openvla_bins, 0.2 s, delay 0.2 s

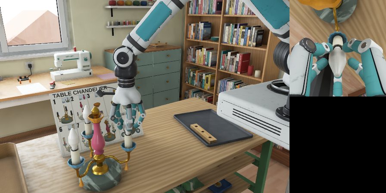R -62 101 877, 1 94 34, 87 -17 46, 41, tips 0 -28 146, 27 -9 146, 17 23 147, -17 23 147, -28 -9 146. Base. Camera 628, -1 -94 -34

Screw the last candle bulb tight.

128 109 121 128 128 128 101 128 122 128 134 126 128 131 133 128 124 133 128 122 126 128 128 128 128
